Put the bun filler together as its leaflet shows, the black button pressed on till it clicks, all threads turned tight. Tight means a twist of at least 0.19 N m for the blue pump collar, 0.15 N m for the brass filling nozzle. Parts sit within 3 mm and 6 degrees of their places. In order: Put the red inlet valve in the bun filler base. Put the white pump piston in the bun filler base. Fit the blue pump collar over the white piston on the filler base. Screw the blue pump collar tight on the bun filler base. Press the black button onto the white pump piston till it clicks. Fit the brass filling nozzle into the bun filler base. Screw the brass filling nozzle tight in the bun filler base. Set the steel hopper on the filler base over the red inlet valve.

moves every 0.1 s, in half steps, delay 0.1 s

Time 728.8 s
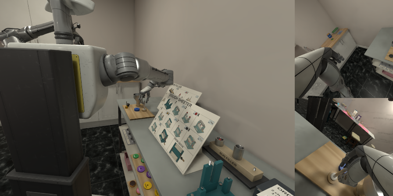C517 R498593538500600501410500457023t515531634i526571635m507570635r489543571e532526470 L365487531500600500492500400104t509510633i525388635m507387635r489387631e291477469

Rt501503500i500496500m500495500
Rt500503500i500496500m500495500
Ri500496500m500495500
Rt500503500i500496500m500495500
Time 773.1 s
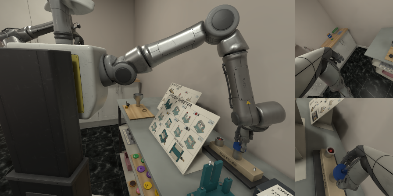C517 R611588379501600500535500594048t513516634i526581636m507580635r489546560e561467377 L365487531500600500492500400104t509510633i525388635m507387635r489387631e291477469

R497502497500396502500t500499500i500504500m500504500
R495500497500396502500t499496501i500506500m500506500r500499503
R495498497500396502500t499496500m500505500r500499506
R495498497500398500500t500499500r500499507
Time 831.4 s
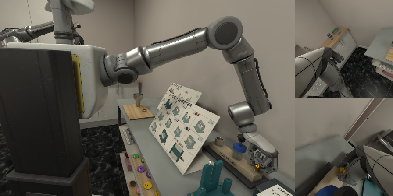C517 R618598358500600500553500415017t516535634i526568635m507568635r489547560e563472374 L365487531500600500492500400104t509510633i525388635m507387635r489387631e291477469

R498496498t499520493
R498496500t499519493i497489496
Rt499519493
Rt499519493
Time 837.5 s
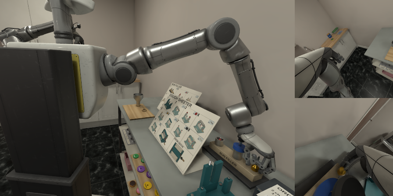C517 R617600360500600500558500419029t515528634i525573635m507573635r489543571e564473380 L365487531500600500492500400104t509510633i525388635m507387635r489387631e291477469

R498498498500506500500t501505500i500496500m500495500
R498498498500508500500t501505500
R498498498500508498500t501505500i500496500m500495500
R498498500500510498500t500500499i500501500m500499500
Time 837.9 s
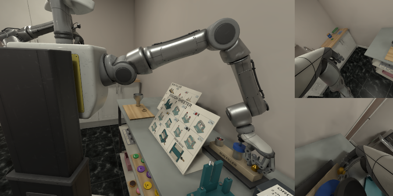C517 R617600360500600500554500416022t515532634i525570635m507569635r489543571e564473380 L365487531500600500492500400104t509510633i525388635m507387635r489387631e291477469

R498498500500518500500t501510497i500497499m499495498r500501499
R498498498500554500500t502519494i499492498m499491496r500500497
R499498496500590500500t502525491i499488496m499487494
R501498496500608500500t502527490i498488496m499488494r500500497
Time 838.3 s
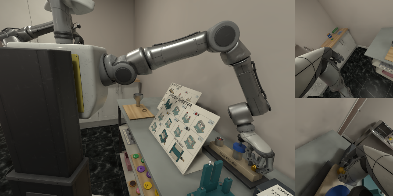C517 R617600360501600500528500404018t516534634i526568635m507568635r489544569e565475381 L365487531500600500492500400104t509510633i525388635m507387635r489387631e291477469

R501498496500612500500t503528489i498488496m499487494r500500497
R499496496500612500500t503530488i498487496m500486494r500500497
R499496496500612500500t503529489m500487495r500500497
R499496494500612500500t502527489i498488496m500488495r500501497
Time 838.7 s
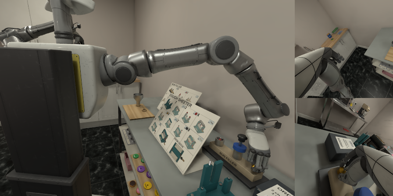C517 R617600360500600499448500414016t516535633i526568635m506567634r489543565e569486384 L365487531500600500492500400104t509510633i525388635m507387635r489387631e291477469

R499498494500612498500t502524491i498490497m500489496r500501497e512584492
R497498493500612498500t501521493i498491497m500491496r500501497
R497498495502604498500t501518494i498493498m500492497r500501498
R497498493502564500500t500516495m500493497
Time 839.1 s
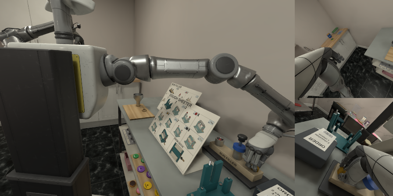C517 R618600360500600499402500480017t516534634i526568635m507567635r489545562e571503382 L365487531500600500492500400104t509510633i525388635m506387635r489387631e291477469

R497496495502524500500t500514495i499494498r500502499
Rt500514496m500494497
Rt500512497i499495499m500494498
Rt500512497i499496499m500495498
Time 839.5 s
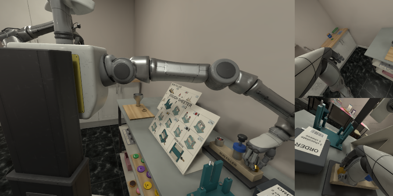C517 R618600360500600500400500499018t516534634i526568635m507567635r489547560e571508378 L365487531500600500492500400104t509510633i525388635m507387635r489387631e291477469

Rt500513496i499495499
R497498495t500513496
Rt500513496
R497496495t500515495i499494498m499493497
Rt500516495i499493498
Rt500517495m499492497
Rt500517495m500492497
R497496495498498500500t500509498i499496499m500496499
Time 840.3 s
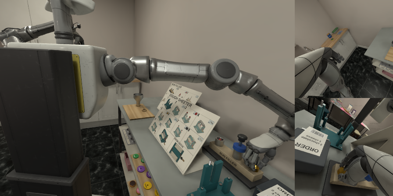C517 R618600360500600500400500499017t516534634i526568635m506567635r489547560e571508378 L365487531500600500492500400104t509510633i525388635m507387635r489387631e291477469

R497496495498496500500t500500499i499500500m501500500
R497496495500474500500t500499500i500501500m500501500
R497498497500438500500
R496498499500414500500t500501500i501501500m500501500
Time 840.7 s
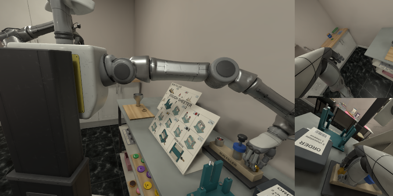C517 R618600359500600500401500485021t515532634i525569635m507569635r489547560e571507379 L365487531500600500492500400104t509510633i525388635m507387635r489387631e291477469

R498496500500406500500t500500499i500502500m500501500
R498496502500402500500t500498500i500503500m500503500
R496496501500402500500
R496496499500404500500t500499500
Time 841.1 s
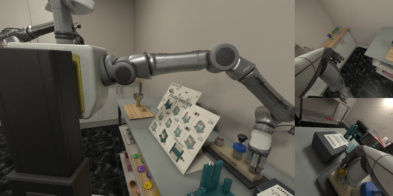C517 R618600359500600500434500425025t515529634i526571635m507571635r489547560e570494384 L365487531500600500492500400104t509510633i525388635m507387635r489387631e291477469

R498496500498404500500
R498498502498402500500m500501500r500499502
R498498502500402500500
R496498499500404500500i500501500r500498504
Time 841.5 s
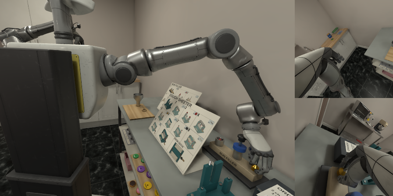C517 R617600359500600500501500400027t515529634i526572635m507572635r489546561e567481382 L365487531500600500492500400104t509510633i525388635m507387635r489387631e291477469

R496498499500406500500r500499506e485466484
R496498499502426500500t500499500r500499506
R496498499502464498500r500499506
hold
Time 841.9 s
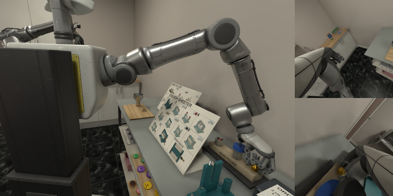C517 R617600360500600500557501418028t515528634i526573635m507573635r489544568e564473380 L365487531500600500492500400104t509510633i525388635m507387635r489387631e291477469

hold
Rr500500501
hold
Rt500501500i500499500m500498500
R498498498500502500500t501504500i500496500m500495500
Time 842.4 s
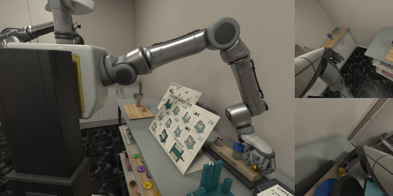C517 R617600360500600501558500418029t515528634i526573635m507573635r489544571e564473380 L365487531500600500492500400104t509510633i525388635m507387635r489387631e291477469

R498498498500506500500
R498498500500508500500i500496500m500496500
R498498500500508500500t500503500i500497500
R498498500500510500500t500506498i499497499m500496498
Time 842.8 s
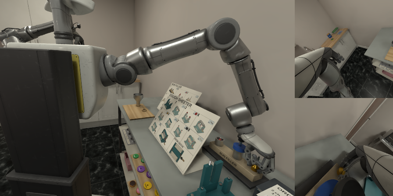C517 R617600360500600500555500416021t515531634i526569635m507568636r489544571e564473380 L365487531500600500492500400104t509510633i525388635m507387635r489387631e291477469

R498498498500518500500t502521493i498490497m500489495r500500497
R498498498500554500500t503532486i497484494m499484492
R500498498500590500500t503531487m499485493r500500497
R500496498500608500500t503530488i498485495m499486494r500500497
